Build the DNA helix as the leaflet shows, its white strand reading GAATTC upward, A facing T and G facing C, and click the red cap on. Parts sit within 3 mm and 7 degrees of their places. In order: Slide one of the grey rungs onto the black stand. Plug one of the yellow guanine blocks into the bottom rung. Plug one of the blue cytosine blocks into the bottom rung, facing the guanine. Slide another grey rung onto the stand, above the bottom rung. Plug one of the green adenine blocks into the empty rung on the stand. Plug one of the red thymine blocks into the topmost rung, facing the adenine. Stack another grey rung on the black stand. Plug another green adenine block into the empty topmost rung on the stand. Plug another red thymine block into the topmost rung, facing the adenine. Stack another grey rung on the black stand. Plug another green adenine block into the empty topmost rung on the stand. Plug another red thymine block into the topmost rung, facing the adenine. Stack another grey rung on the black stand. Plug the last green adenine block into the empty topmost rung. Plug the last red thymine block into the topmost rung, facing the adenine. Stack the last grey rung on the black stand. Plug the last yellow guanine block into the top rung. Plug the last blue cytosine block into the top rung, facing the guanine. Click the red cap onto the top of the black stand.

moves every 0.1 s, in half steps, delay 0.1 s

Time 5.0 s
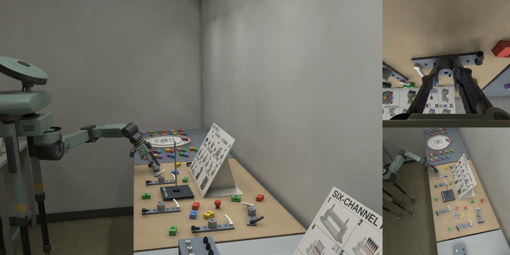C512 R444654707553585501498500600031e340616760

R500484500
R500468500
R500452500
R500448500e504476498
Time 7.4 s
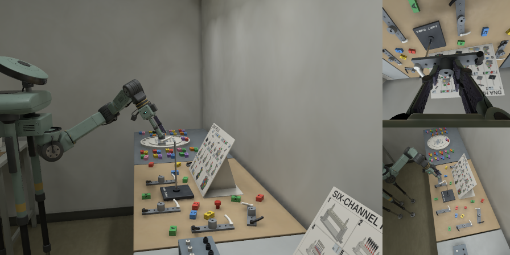C512 R460591645550587498505500600031e382578717

R559456417499488494500e541492383
R558474429500488496500e532494392
R547492450500490496500
R533504468499492494500
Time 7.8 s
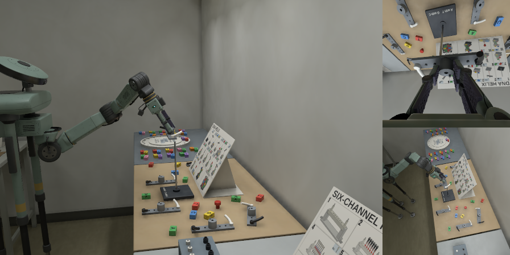C512 R471583628551586502497500600031e391574692

R517508486
R506504497500498498500
hold
hold
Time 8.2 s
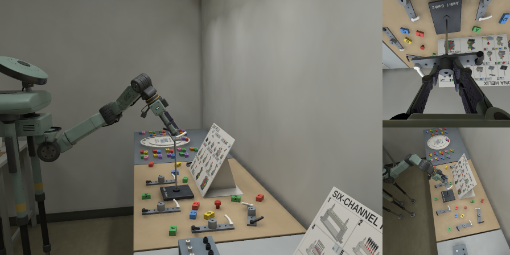C512 R475584626553585503494500600031e392574686

R502510502
R502518502
R502520502
R500514502500500502500
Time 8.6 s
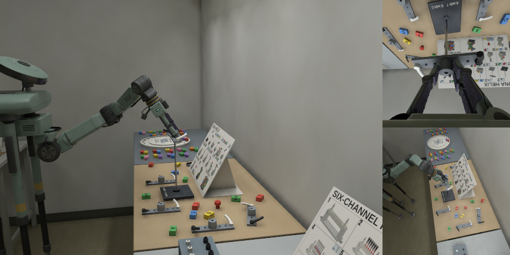C512 R475587626553585503494500600031e392576688

R500512500
R500514500
R500520500
R498526500
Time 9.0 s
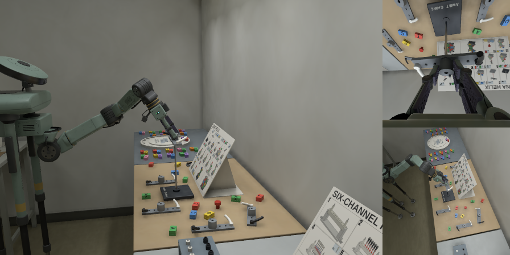C512 R475590626553585503494500600031e393577688

R500536500
R500542500
R500550500
R500558500
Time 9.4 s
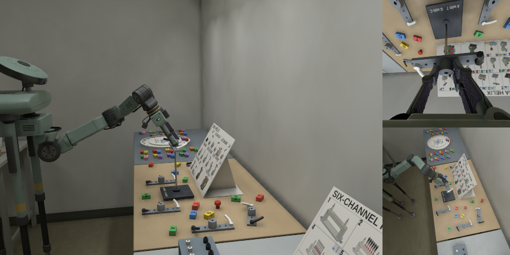C512 R475598626553585503494500600031e394580691

R500568500
R500578500e511544523
R500584500
R500588502
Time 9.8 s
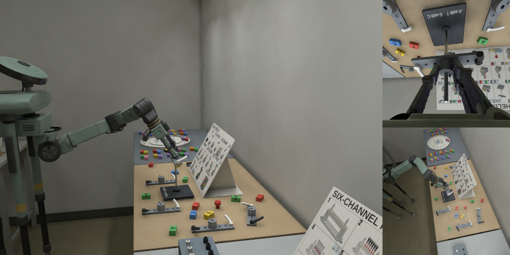C512 R475614626553585503494500600031e396587696

R498586502
R500584500
R500572500
R500560500
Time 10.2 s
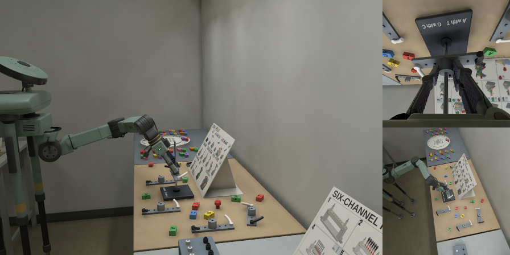C512 R475632626553585503494500600031e397596700

R500554500
R500546500
R498534500
R498522500
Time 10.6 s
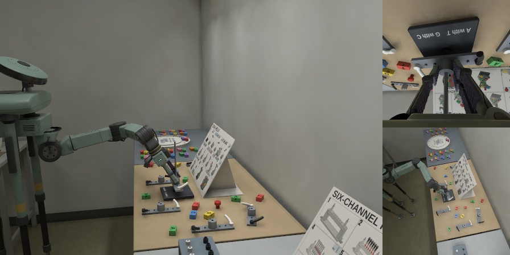C512 R475643626553585503494500600031e398601702

R500514500
R500512502
R500508500e502512500
R500506500
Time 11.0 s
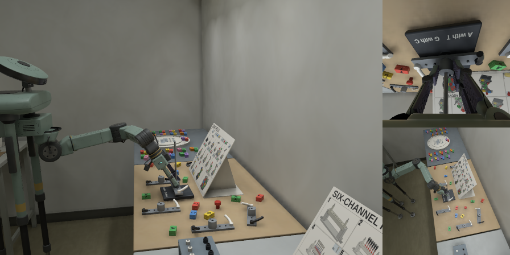C512 R475646626553585503494500600031e398603702

R500504500
hold
hold
R500504502500500500513
hold
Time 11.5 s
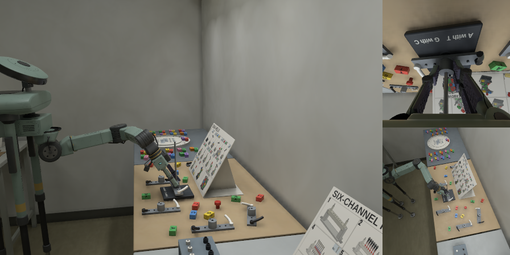C512 R475647626553585503494500600031e398604702

hold
hold
R500498498
hold
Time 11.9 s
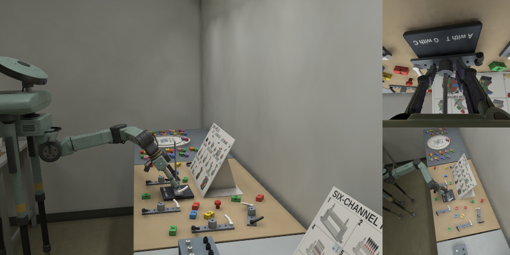C512 R475647626553585503494500600044e398605702

R496490498
R486476500
R474458501500500500492
R462442500
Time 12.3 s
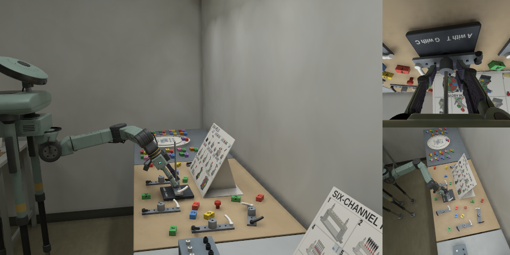C512 R474645626553585503494500600044e398603703

R443440512500504504500
R423454531501508508500
R409468549499512512500
R406476555500514514500e464498573
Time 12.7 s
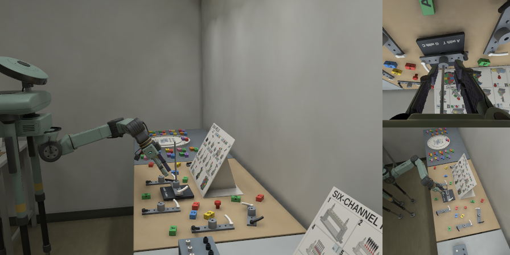C512 R459632630550586501498500600036e392596713

R412482554502514514500e465504564
R419490547502512514500
R440502537501508512500
R463514524501506508500
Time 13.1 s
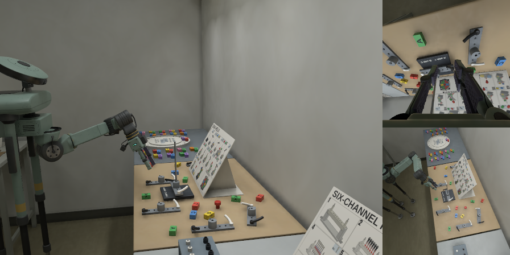C512 R442629639544590497507500600036e386596723

R481518512
R492512503
hold
hold
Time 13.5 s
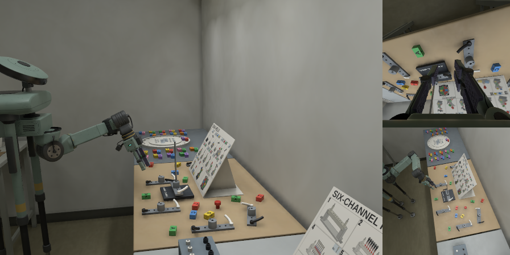C512 R437632643541591496509500600036e383598728

hold
hold
B501498501
B502494501
B503491502
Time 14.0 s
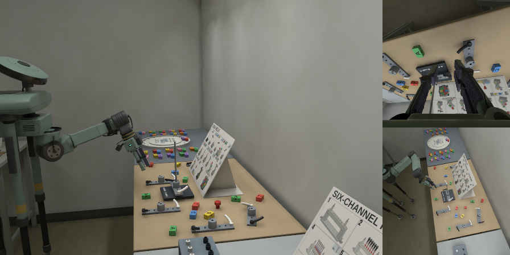C512 R437632643540591496509500600036e383598727

B504489502
B505486503
B505483504
B506480505
